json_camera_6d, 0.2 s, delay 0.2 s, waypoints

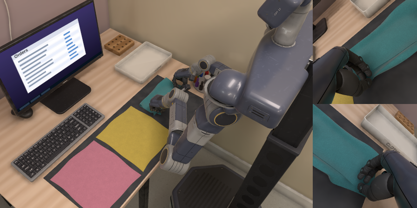R 122 -88 1570, -8 70 71, -86 -40 31, 4, tips 15 38 124, 24 57 125, 6 57 125, -10 40 66, -21 39 60. L 19 33 1457, 0 63 78, 74 52 -42, 0, tips 15 -39 123, 23 -55 124, 6 -54 124, -10 -41 64, -22 -40 57. Base. Camera 1843, 4 -67 -74
{"right": {"position": [0.122, -0.088, 1.570], "rotation": [-0.502, 0.585, -0.637, -0.861, -0.404, 0.309], "gripper": 0.004, "thumb": [0.015, 0.038, 0.124], "index": [0.024, 0.057, 0.125], "middle": [0.006, 0.057, 0.125], "ring": [-0.010, 0.040, 0.066], "little": [-0.021, 0.039, 0.060]}, "left": {"position": [0.019, 0.033, 1.457], "rotation": [0.672, -0.577, 0.464, 0.741, 0.524, -0.421], "gripper": 0.000, "thumb": [0.015, -0.039, 0.123], "index": [0.023, -0.055, 0.124], "middle": [0.006, -0.054, 0.124], "ring": [-0.010, -0.041, 0.064], "little": [-0.022, -0.040, 0.057]}, "base": [0.000, 0.000, 0.000]}

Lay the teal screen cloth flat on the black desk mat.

{"right": {"position": [0.128, -0.093, 1.579], "rotation": [-0.517, 0.585, -0.625, -0.854, -0.409, 0.323], "gripper": 0.005, "thumb": [0.014, 0.038, 0.124], "index": [0.024, 0.057, 0.126], "middle": [0.006, 0.060, 0.127], "ring": [-0.010, 0.040, 0.066], "little": [-0.021, 0.039, 0.060]}, "left": {"position": [0.019, 0.034, 1.457], "rotation": [0.674, -0.570, 0.469, 0.738, 0.519, -0.430], "gripper": 0.000, "thumb": [0.015, -0.041, 0.123], "index": [0.023, -0.054, 0.124], "middle": [0.006, -0.054, 0.125], "ring": [-0.010, -0.041, 0.061], "little": [-0.021, -0.040, 0.056]}, "base": [0.000, 0.000, 0.001]}
